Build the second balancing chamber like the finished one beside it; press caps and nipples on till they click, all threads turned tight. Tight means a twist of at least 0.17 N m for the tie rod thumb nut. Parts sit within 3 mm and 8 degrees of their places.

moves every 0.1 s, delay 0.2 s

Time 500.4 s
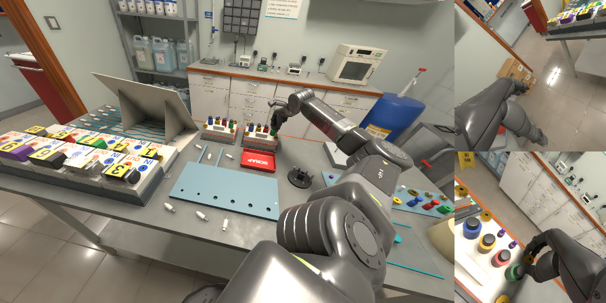C541 R569603415500600500497500600013t510533624i525559625m506564625r490542557l478541551e601565319 L370538169500600500574500433096t515512623i521394624m504394625r487393622l472396602e428542113 E452538

Rt500499500i499502500m501503500
Rt502493500i499505500m500505500r499499502l500500501
Rt504494501i499506501m499503501r499499504
Rt505495501m499500501l501498503
Rm499499500l501498504
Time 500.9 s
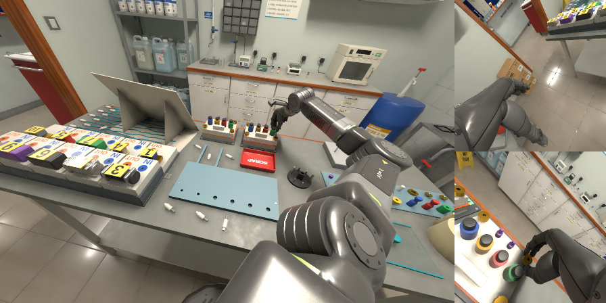C541 R569602415500600500498500600021t509530623i525564625m507568625r491541558l478541553e601564320 L370538169500600500574500433096t515512623i521394624m504394625r487393622l472396602e428542113 E452538

Rt502500500i499500500r500500502l500499502
R499500501r500500502l500500502
Rr500500502l500500502
Rt501500500r500500502
Rr500500502l500500502
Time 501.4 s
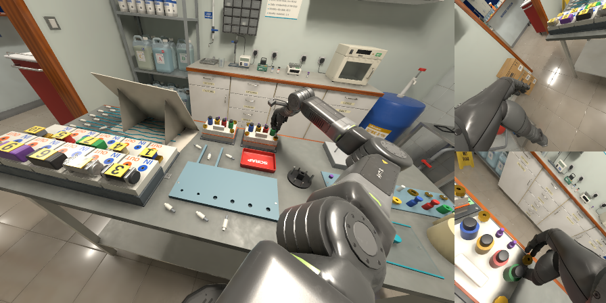C541 R569602415500600500498500600028t514525624i524568625m506568625r490540562l478539556e601564320 L370538169500600500574500433096t515512623i521394624m504394625r487393622l472396602e428542113 E452538

Rr500500502
hold
R499499501500499500500r500500501
R499499501500486500500l501500501
R498499500500469500500
R499499500500459500500
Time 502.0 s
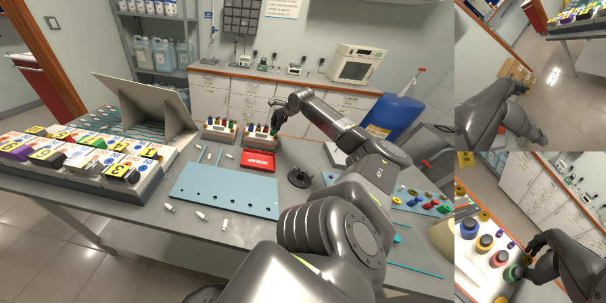C541 R569603415500600500496500600028t515525624i523568625m506568625r490540566l478539559e601564320 L370538169500600500574500433096t515512623i521394624m504394625r487393622l472396602e428542113 E452538

R500499501500456500500
R499500501500456500500
R499500500500456500500
R498499500500458500500
R499499500500461500500
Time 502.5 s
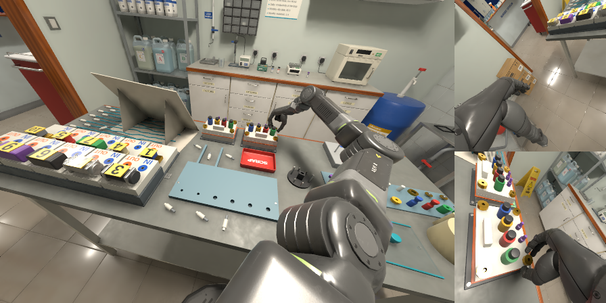C541 R569603415500600499430501572028t515525624i523568625m506568625r490540566l479539560e597562324 L370538169500600500574500433096t515512623i521394624m504394625r487393622l472396602e428542113 E452538

R499499500501470500500t500504500i500496500m500495500
R499498500501484500500
R500499499500496500500t500504500i500495500
R500499499500501500500t500504500i500495500m500495500
R500500499500509500500t500504500
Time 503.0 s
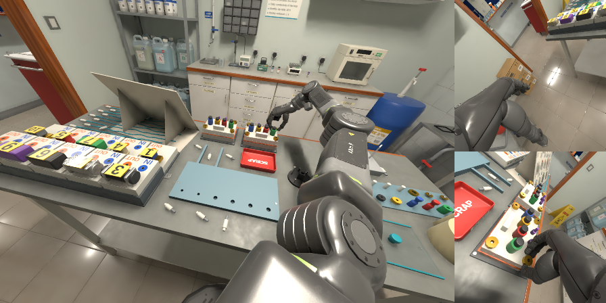C541 R569602415500600500404500529021t515528624i523564625m506564625r490540566l479539560e584555336 L370538169500600500574500433096t515512623i521394624m504394625r487393622l472396602e428542113 E452538

R500500499499523499500t500504500m501500500
R500500499499535499500t501513496i499495498m500494497r500500499l500500499e533522470
R500500500500541500500t504527489i498487495m499486493r500500497l500500497
R499499501501544500500t506533484i497483493m499481490e524521472
R500499501501545500500t507528488i497486495m499483493r500500497l501500497
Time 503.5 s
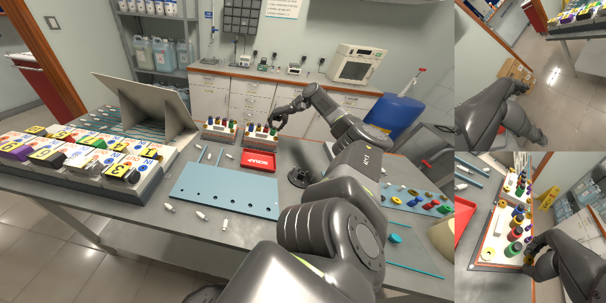C541 R569603415501600498421501561015t513532624i524561625m506564625r490540566l479539559e593559329 L370538169500600500574500433096t515512623i521394624m504394625r487393622l472396602e428542113 E452538

R500499502501546500500t507529487i497486494m499481491r500500497l501501497
R501499502501547499500i498488495e506500492
R503499503501537499500t510526489i498491496m498483492r500500497l500500498
R504498502501520500500t513522491i499495498m497484493r500500497l500500498
R504498502500507500500t515519493i499498499m497485494l500500498
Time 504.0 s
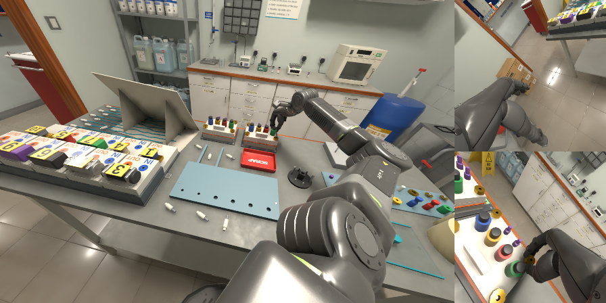C541 R568603415500600500487500599011t507534623i523555623m508565626r490540561l479540555e601565319 L370539169500600500574500433096t515512623i521394624m504394625r487393622l472396602e428542113 E452538

Rt515517494i499498499m499485493r500501497l500501498
Rt514516495
Rt510512497i498497499m500490496r500501499
R502499502499501499500t503504499i499498499m500497499r500500501
Rt499500500i500499500m500501501r500499501l500499501
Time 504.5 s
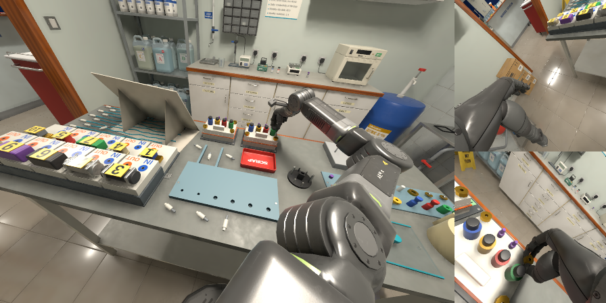C541 R569602415499600501497499600012t511533623i525558624m506564625r490541557l479541552e601565319 L370538169500600500574500433096t515512623i521394624m504394625r487393622l472396602e428542113 E452538

Rt499500499i500501500m499502500r500499501
R502500501t500499500i500502500m499502500
Rt500499500i500503500m500503500
Rt501494500i500506500m500505500r500500501l500500501
Rt503494500i499507500m500503499r500500503l501499502
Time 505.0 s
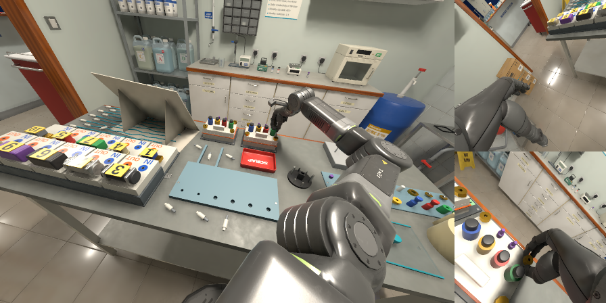C541 R569602415500600501498499600017t509531623i525560625m506566626r491540558l478540553e601565319 L370539169500600500574500433096t515512623i521394624m504394625r487393622l472396602e428542113 E452538

Rt504496500i499507500m500501499r500499504l501498503
Rt504498501i499504501l500500504
Rt503500501i499501501r500500502
Rr500500502l500501503
R498499501
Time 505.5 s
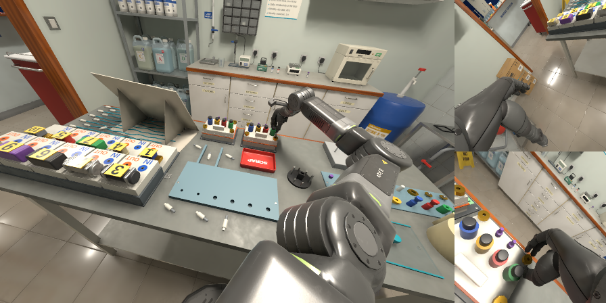C541 R569602415500600500498500600029t513525624i524569625m506569625r491539562l479539557e601565320 L370538169500600500574500433096t515512623i521394624m504394625r487393622l472396602e428542113 E452538

Rr500500502
Rl500500501
hold
Rr499501501
hold
R499493501
R499481501
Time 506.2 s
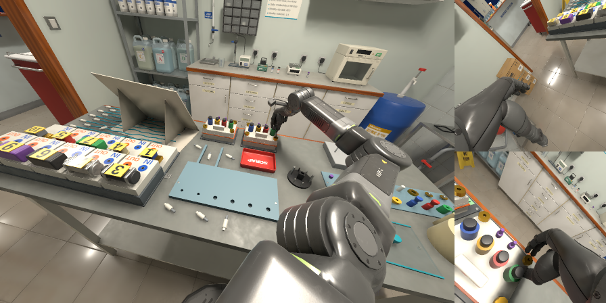C541 R569602415500600500498500600028t515525625i524569626m506569625r490539565l478539559e600564320 L370538169500600500574500433096t515512623i521394624m504394625r487393622l472396602e428542113 E452538

R495468501500501500500
R489461502500502500500
R478467504500506500500
R464480508500512500500
R454492510500516499500
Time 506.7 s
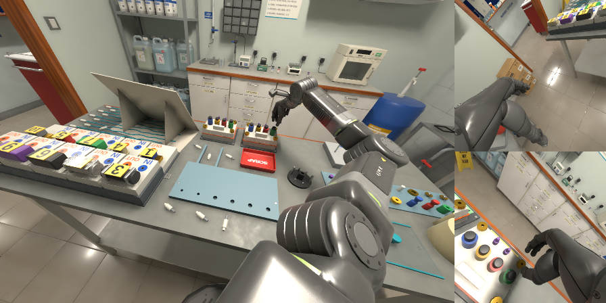C541 R567591416500600500499500600028t515525625i524569626m506569625r490540566l478539560e599562322 L370538169500600500574500433096t515512623i521394624m504394625r487393622l472396602e428542113 E452538

R451497511500516499500
R452500510500516500500
R455503509500516500500
R466509507500512500500
R479514505500506500500
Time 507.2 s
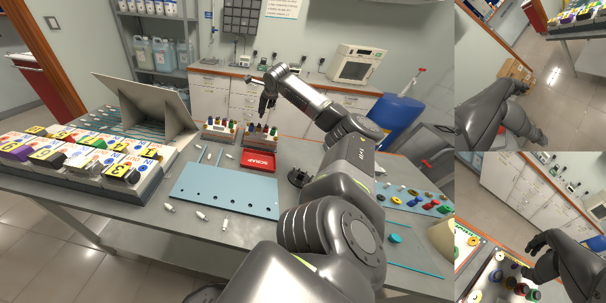C541 R546586420500600500525500597028t515525625i524569626m506569625r490540566l478539560e586555335 L370539169500600500574500433096t515512623i521394624m504394625r487393622l472396602e428542113 E452538

R491514502
hold
R500502500
hold
hold
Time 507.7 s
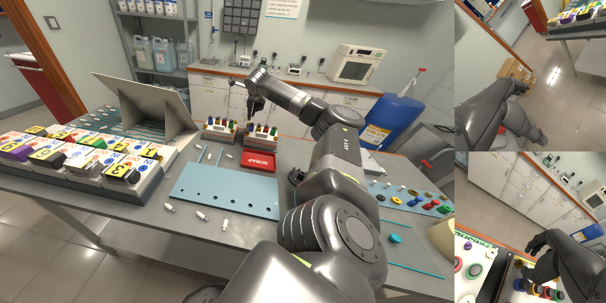C541 R536591422500600500536500593028t515525625i524569626m506569625r490540566l478539560e578553340 L370538169500600500574500433096t515512623i521394624m504394625r487393622l472396602e428542113 E452538

R499511500
R500522500e502501500
R500526500e502502500
R500522500t500503500i500496500m500498500e501502500
R499514500500501500500t500506500i500494500m500496500e501501501
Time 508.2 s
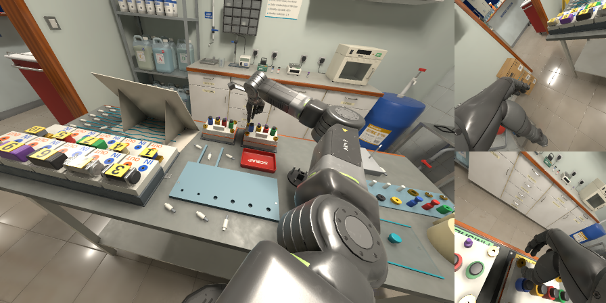C541 R536597423500600500535500594028t515525625i524569626m506569625r490540566l478539560e579553340 L370539169500600500574500433096t515512623i521394624m504394625r487393622l472396602e428542113 E452538

R498504500i500494500m501496500
R497499500500501500500t500505500i500494500m501496500
R498499500500505500500t501499500m500495500
R499499500500524500500i500498499m500495500
R499500501500544500500t502516495i499492497m499495498r500500499l501500499
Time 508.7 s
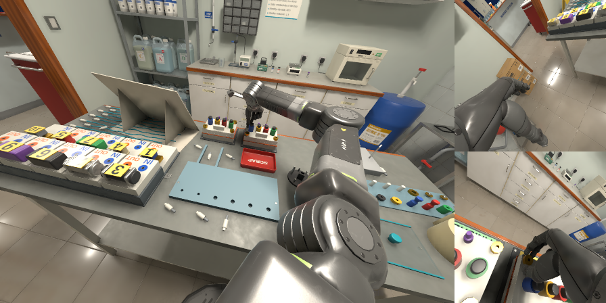C541 R536602422500600500537500593019t514530625i524562626m507565625r490540566l478539560e579553339 L370538169500600500574500433096t515512623i521394624m504394625r487393622l472396602e428542113 E452538

R498500501500555500500t504530489i498485494m499490494r500500497l501500497
R498499500500556499500t504536484i497483493m499486492e443493520
R499499499500550499500t506532486i497485494m499484492r500500497
R500498499500542499500r500500497l501500498
R500498499499537500500t509528488l501501498
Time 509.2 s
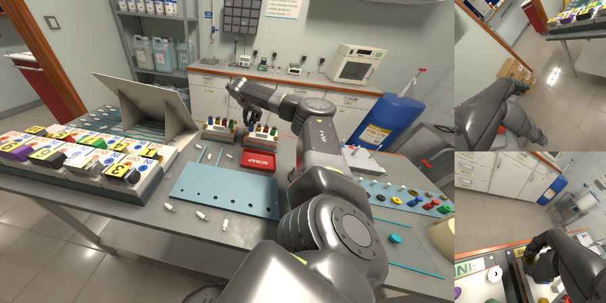C541 R536603422499600500589501545012t512533624i524558625m506563625r490540563l479539557e561550347 L370538169500600500574500433096t515512623i521394624m504394625r487393622l472396602e428542113 E452538

R500499498499523500500t510525489i497487495m500485493r500500497l500500498
R500499498500509500500t511523491i497489496m501486494r500501497l500500498
R500498498t511520493i497490496m501487495l500500498
Rt511518494m500488495r500501498l500501498
Rt510517495i496491497m499491497r500501498l500501498
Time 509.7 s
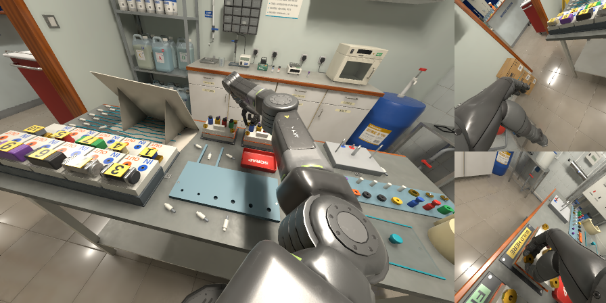C541 R536602422500600500600500495011t510535623i525558625m505563625r490540559l479540554e541551350 L370538169500600500574500433096t515512623i521394624m504394625r487393622l472396602e429542113 E452538

Rt505509498i498495499m500496499r500500499l500500499
Rt499501500i501500500m501500500r500500501l500499501
R501499499t500499500i501500500m501501500
Rt500499499i500501499m500501499r500500501
Rt501498499i499502499m500502499
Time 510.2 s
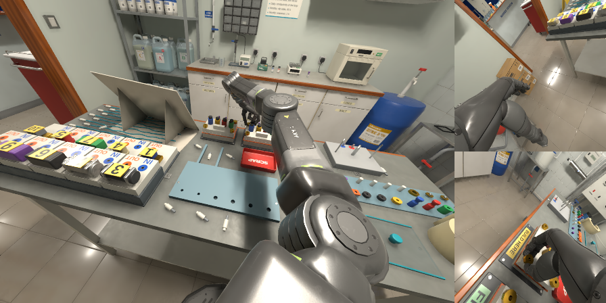C541 R536602422500600500600500494013t511534624i526559625m506564626r490541557l478540552e541551351 L370538169500600500574500433096t515512623i521394624m504394625r487393622l472396602e428542113 E452538

Rt500498500i499503500m500503500
Rt502493500i500508500m500505500r500500502l501500502
Rt503494501i499509501m500503501r500499504l501499503
Rt504496500i498506500m500503500l501498503
Rt503499501i498501501m500503501r500499503l501499503
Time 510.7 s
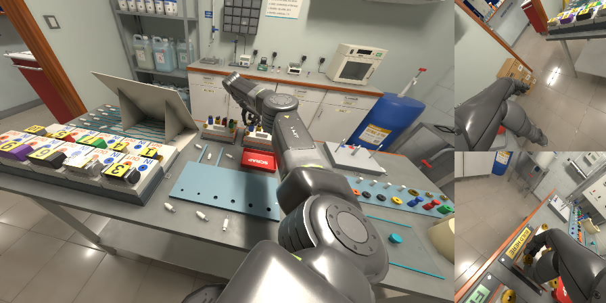C541 R536602422500600500600500495021t511530624i526564625m507567625r490541559l478540554e541552351 L370538169500600500574500433096t515512623i521394624m504394625r487393622l472396602e428542113 E452538

Ri499499500r500500502
Rm499503501r500500502
Rr500500502l500500501
Rm499503501
Rr500500502l500501501
Rm500504500r500501501
Rl500501501
R502499500500498500500
R502499500500485500500
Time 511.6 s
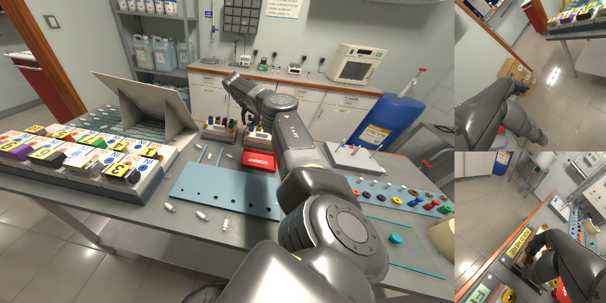C541 R536602422500600500600500495028t515526625i524568625m506569626r490540566l479539559e541552351 L370538169500600500574500433096t515512623i521394624m504394625r487393622l472396602e429542113 E452538

R502499500500471500500e544494494
R502499499500462501500
R500500499500458501500m500498500
R500500500500457500500m500496500
R499499500500457500500
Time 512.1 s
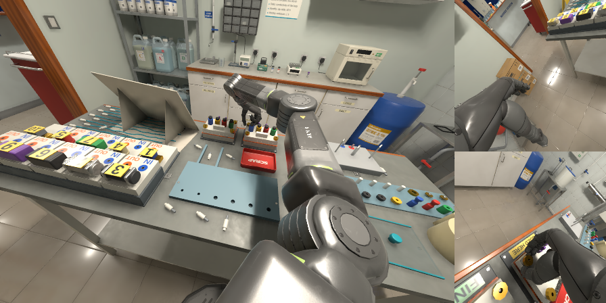C541 R536602422500600500595500530030t515526625i524568625m506573625r490540566l479539559e555550349 L370538169500600500574500433096t515512623i521394624m504394625r487393622l472396602e428542113 E452538

R499499500500457500500
R499499500500458501500t500502500i500499500m500499500
R499499500500470501500t500506500i500495500m500495500
R499500500500488500500
R498500500t500505500i500495500m500495500
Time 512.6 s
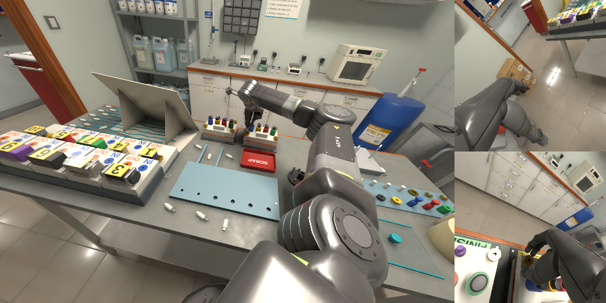C541 R536602422500600500546500589028t515526625i524568625m506569625r490540566l479539559e577553341 L370538169500600500574500433096t515512623i521394624m504394625r487393622l472396602e428542113 E452538

R498500500500502500500t500500499i500495500m500495500
R499500500500518500500t501508498i499497499m500497499e488493508
R499500501500539500500t502520493i499493497m500492496r500500498l500500498
R499499501500553500500t504531488i498488495m499487493r500500497
R499499500500557500500t507538481i497483493m499482490l501500497
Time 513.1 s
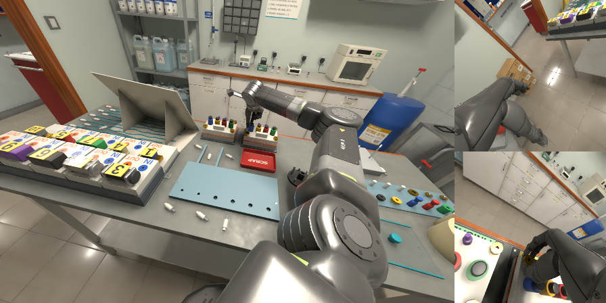C541 R536602422500600500545500589017t515530624i524561625m506563626r490540566l479539559e577553340 L370538169500600500574500433096t515512623i521394624m504394625r487393622l472396602e428542113 E452538

R499499500500552499500r500500497e444496517
R500499499499545499500m499480491r500500497l501501498
R501498499499540499500t515532485m499480491l500500498
R501498497500528500500t517530487i497488495r499500497l500500498
R500498496500513500500t518527489i498490496m502484493l500500498
